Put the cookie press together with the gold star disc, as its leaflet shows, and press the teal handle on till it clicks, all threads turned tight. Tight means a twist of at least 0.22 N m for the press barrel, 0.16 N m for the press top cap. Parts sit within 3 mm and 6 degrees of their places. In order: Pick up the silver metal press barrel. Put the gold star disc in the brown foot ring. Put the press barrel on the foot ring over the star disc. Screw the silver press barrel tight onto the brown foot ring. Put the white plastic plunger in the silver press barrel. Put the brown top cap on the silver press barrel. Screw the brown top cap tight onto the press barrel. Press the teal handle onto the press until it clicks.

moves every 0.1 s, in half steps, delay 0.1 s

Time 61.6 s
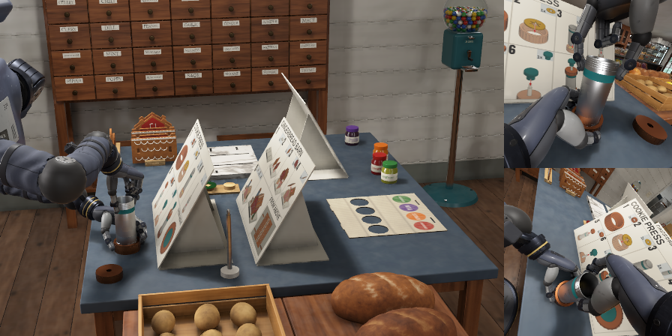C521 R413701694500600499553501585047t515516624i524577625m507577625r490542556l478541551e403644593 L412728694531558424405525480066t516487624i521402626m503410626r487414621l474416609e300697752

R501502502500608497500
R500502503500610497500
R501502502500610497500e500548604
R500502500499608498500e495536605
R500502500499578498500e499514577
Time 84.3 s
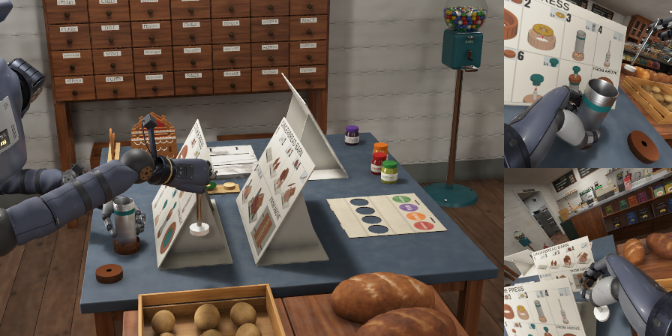C521 R461659650502552586600500498007t515536624i524558625m506557625r490541558l478541553e375655561 L413719694531557424405511471047t515485624i520423625m504423625r487426621l473412610e297696740

R399448533498482501500e475474471
R398460544497480500500e482480481
R398470554497480500500r500501499e490486487
R401480562497480500500
R403488568498480501500
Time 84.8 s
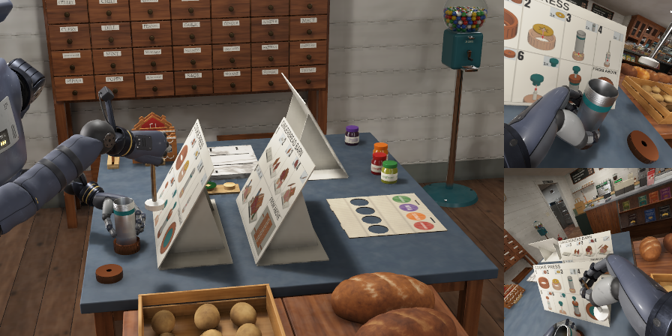C521 R437650660489554584599500513007t515536624i524558625m506557625r490542556l478542551e371650556 L413719694531557424405511471047t515485624i521423625m504423625r487426621l473412610e297697740

R409496576498480501500
R417506585497480500500
R434514592499480498500
R457522594499480498500
R478524583497484500500
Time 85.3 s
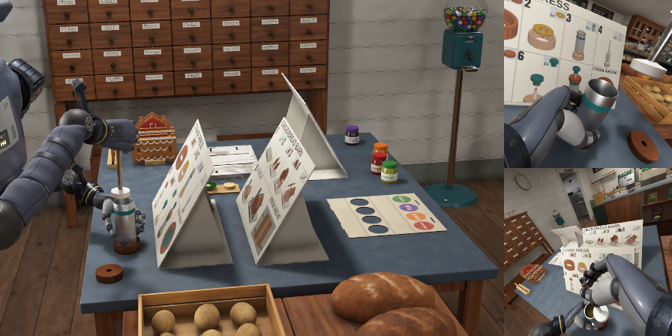C521 R414652684474555579595500532007t515536624i524558625m506557625r490542556l478542551e381654566 L413719694531557424405511470047t515485624i521423625m504423625r487426621l473412610e297697740

R497520561498490501500
R505514536500494500500
R505510516
R501510504
R500510500
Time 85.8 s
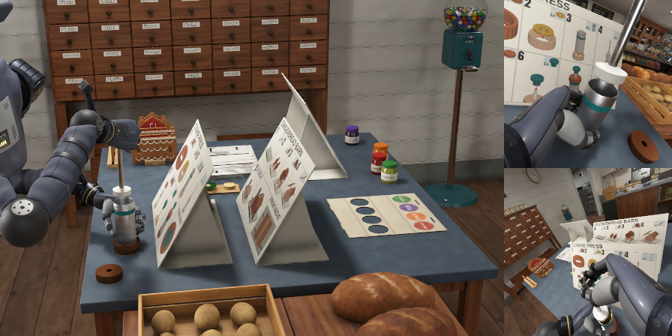C521 R414655693469556577593500537007t515536624i524558625m506557625r490542556l478542551e387657574 L413719694531557424405511470047t515485624i521423625m504423625r487426621l473412610e297697740

R500508500
hold
hold
hold
R502504499
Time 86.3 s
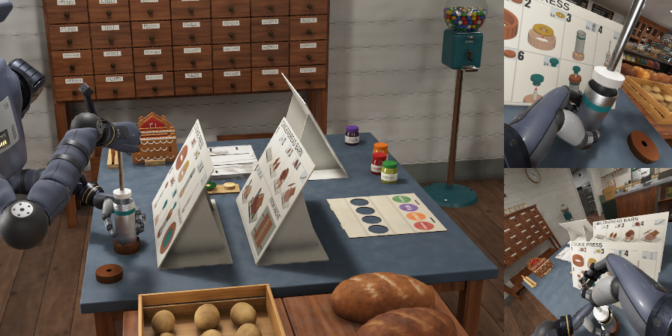C521 R414657693469556577593500537007t515536624i524558625m506557625r490542556l478542551e387658574 L413719694531557424405511470047t515485624i521423625m504423625r487426621l473412610e297697740

R503512498
R503516498e495502496
R502516499e495500496
R500514500
R498514501
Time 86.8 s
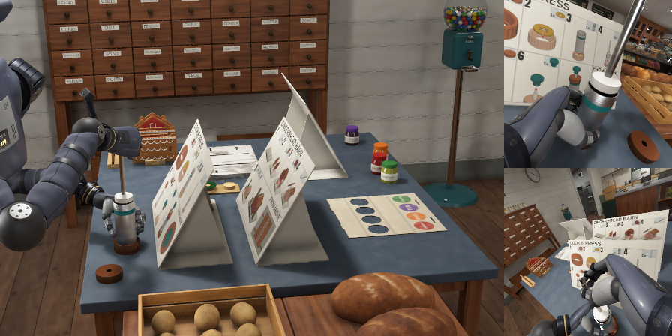C521 R415661693469556577593500537007t515536624i524558625m506557625r490542556l478542551e385659573 L413719694531557424405511470047t515485624i521423625m504423625r487426621l473412610e297696740

R500508500
hold
hold
hold
R500516500
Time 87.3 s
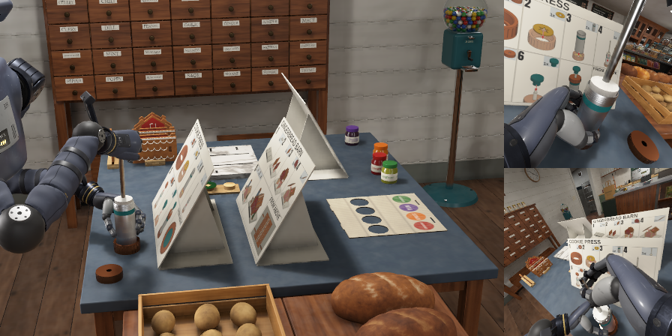C521 R415662693469556577593500537007t515536624i524558625m506557625r490542556l478542551e385660573 L413719694531557424405511470047t515485624i521423625m504423625r487426621l473412610e297696740

R500534500
R499556498
R497570500
R500582500
R500584500t501511496m500493496r500501500
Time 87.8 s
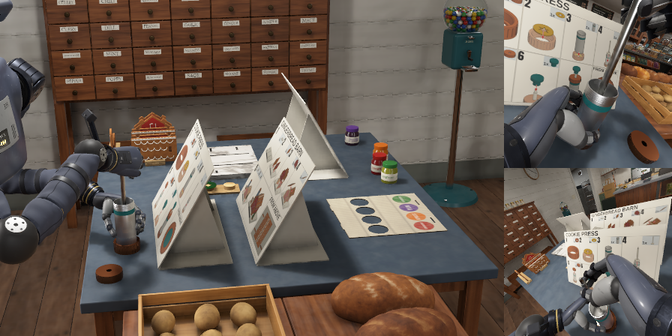C521 R415677693469556577593500537007t515536624i524558625m506557625r490542556l478542551e380668573 L413719694531557424405511470047t515485624i521423625m504423625r487426621l473412610e297696740

R500576500
R500564500
R500544500
R500528500t501511497m499495498e496506498
R500512500
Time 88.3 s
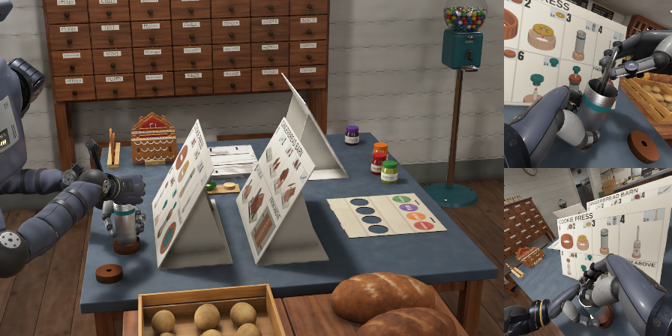C521 R415692693469556577593500537006t515536624i524557625m506556625r490543556l478542551e375674573 L413719694531557424405511470047t515485624i521423625m504423625r487426621l473412610e297697740

hold
hold
R500498500500502500500t500506498i500498499m500497498
R500498500500504500500t500500499i500499500m501500500
Rt500498500i500502500m500502500
